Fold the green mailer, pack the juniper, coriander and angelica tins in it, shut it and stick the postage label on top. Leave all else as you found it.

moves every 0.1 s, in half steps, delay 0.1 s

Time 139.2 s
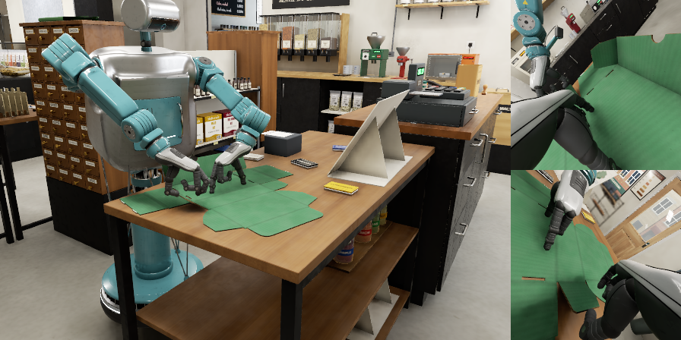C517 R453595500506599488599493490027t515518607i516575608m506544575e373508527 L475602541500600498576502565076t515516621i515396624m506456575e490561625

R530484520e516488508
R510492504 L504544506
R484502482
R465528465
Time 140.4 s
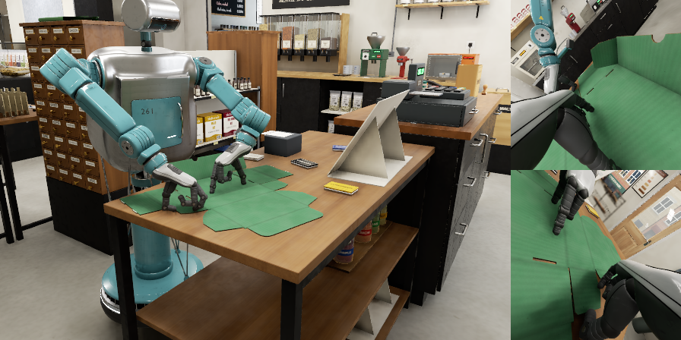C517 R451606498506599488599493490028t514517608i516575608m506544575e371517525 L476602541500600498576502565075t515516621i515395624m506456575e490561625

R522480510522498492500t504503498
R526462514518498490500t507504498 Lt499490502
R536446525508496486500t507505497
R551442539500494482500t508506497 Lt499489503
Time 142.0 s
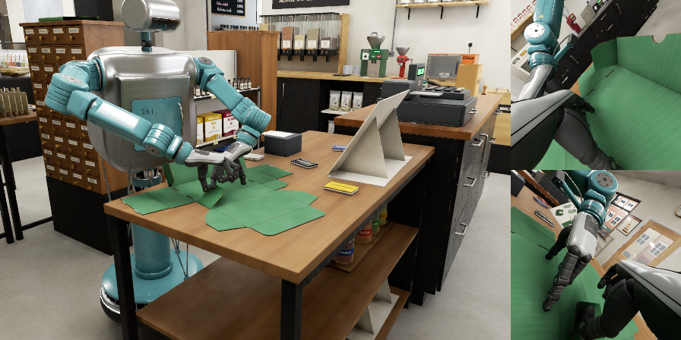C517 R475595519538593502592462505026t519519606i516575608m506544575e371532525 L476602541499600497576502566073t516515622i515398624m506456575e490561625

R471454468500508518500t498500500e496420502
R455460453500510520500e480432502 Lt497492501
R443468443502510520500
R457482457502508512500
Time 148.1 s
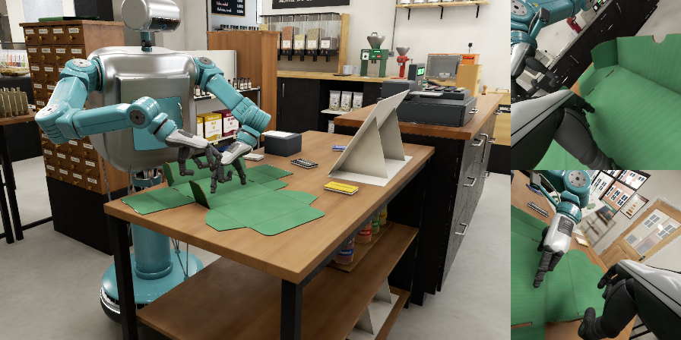C517 R462582507521598499598479497026t517518606i516575608m506544575e361552527 L476602541499600497575502566073t515515621i515398625m506456575e490561625

Re528550528
Re531546533
Re535544535 Lt497491502
Re537542537
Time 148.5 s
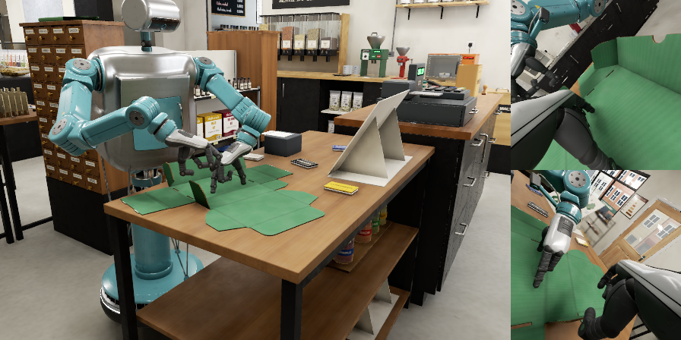C517 R462582507521598499598479497026t517518606i516575608m506544575e366562533 L476602541499600497575502566073t515515621i515398625m506456575e490560625

Re541538539
R482506490498500504500e520530528
R446508479494500506500e478522508
R416512471490498508500 Lt497491501
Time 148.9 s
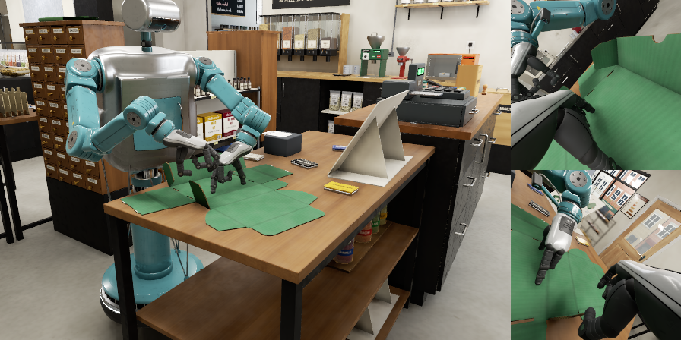C517 R459583507520598498598480497026t517518606i516575608m506544575e373570541 L476602541499600497575502566073t515515621i515398625m506456575e490561625

R408514469490498510500
R410518475492500510500
R412524481494502510500 Lt497492501
R412534489496504510500
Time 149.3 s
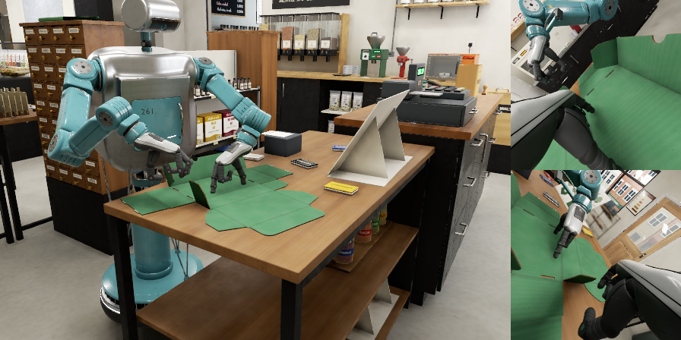C517 R440585501514599491599485498026t517518606i516575608m506544575e360573539 L476602541499600498575502566073t515515621i515398625m506456575e490561625

R412542497498508510500
R420548503500508508500
R432552503502508508500 Lt497491502
R454558501502506506500
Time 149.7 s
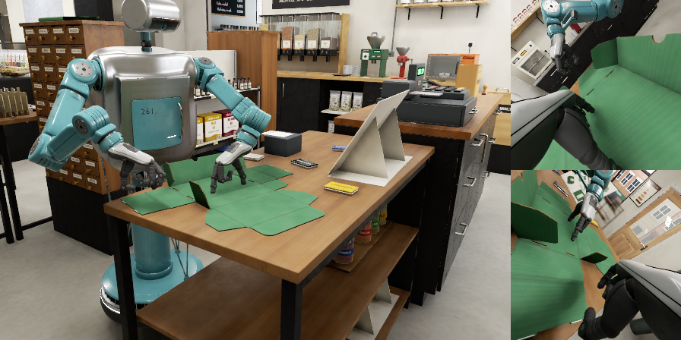C517 R422594501508599488599491494026t517518606i516575608m506544575e344577543 L476602541499600498575502566073t515515621i515398625m506456575e490561625

R478564498502504504500 Li503512503
R494556496
R504538498
R508520502
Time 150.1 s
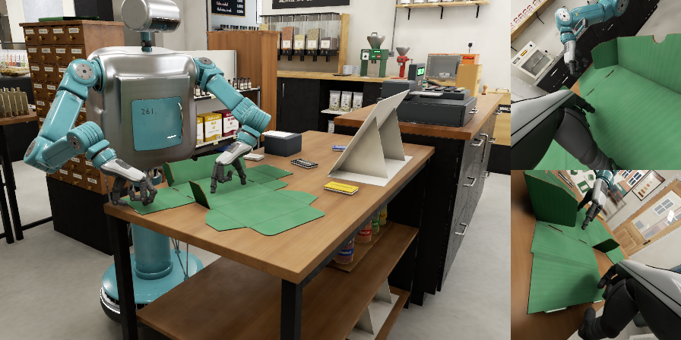C517 R417604502506599489599493491026t517518606i516575608m506544575e337581547 L476602541499600497575502566073t515515621i516398625m506456575e490561625

R510510504
R512504504
R512502504
R508502502
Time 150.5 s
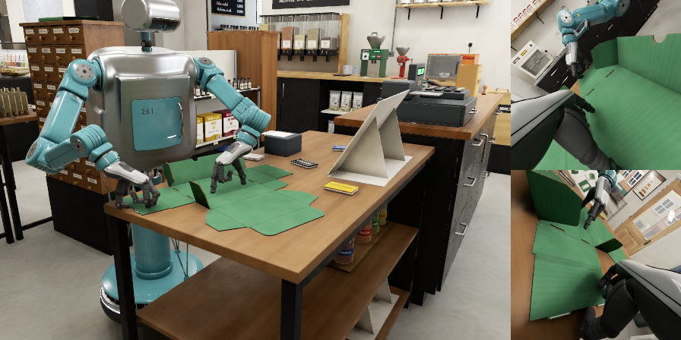C517 R418606503506599489599493491026t517518606i516575608m506544575e338581548 L476602541499600497575502566073t515515621i516398625m506456575e490561625

R506500500 Li502512503
R506494500t500501500
R506486500
R506480500 Li502512502
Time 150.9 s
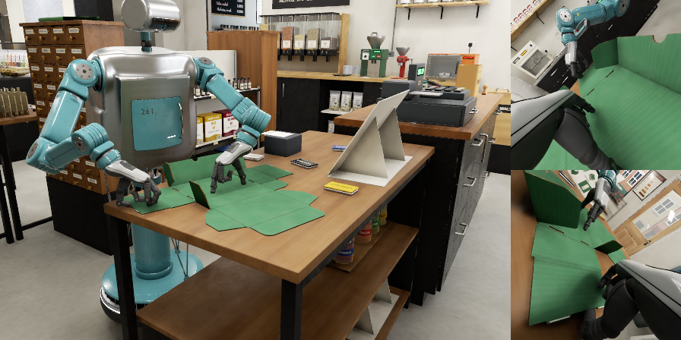C517 R419605503506599489599493491027t515518607i516575608m506544575e338581548 L476602541499600497575502566073t515515621i516398625m506456575e490561625

R510474502
R514470504t502502499
R518468508
R522470512
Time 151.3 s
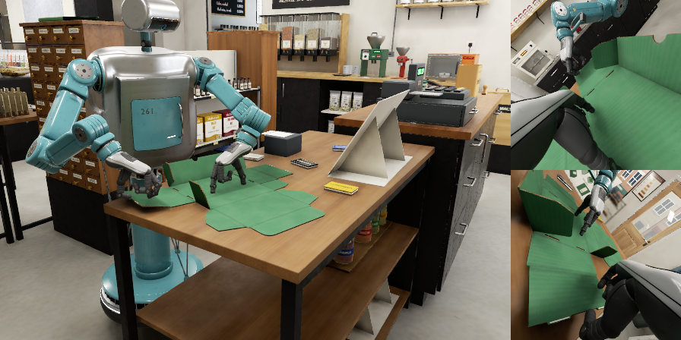C517 R420599504506599489599493491027t515517607i516575608m506544575e339580546 L476602541499600497575502566073t515515621i516398624m506456575e490561625

R526470514
R530474518t503503498
R534476521
R520486510t503503499 Lt498492501
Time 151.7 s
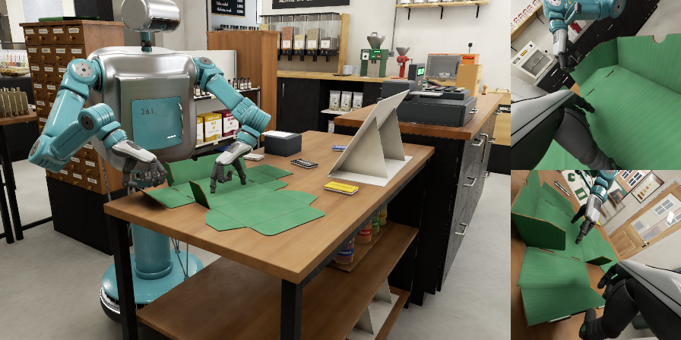C517 R424591508506599489599493491026t515518606i516575608m506544575e343579544 L476602541499600497575502566073t515515621i516398624m506456575e490561625

R494496488t503502499 Li502512503
R469514467t500499501 Lt497492501
R461542461t499498501
R467564467t498498501
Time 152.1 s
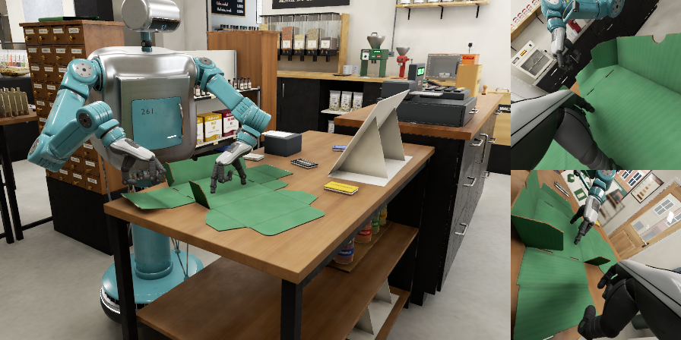C517 R421592505506599489599493491024t518520606i516575608m506544575e343578543 L476602541500600498575502566073t515515621i516397624m506456575e490561625

R480574480
R494562492
R508540502 Lt497492502
R518518510
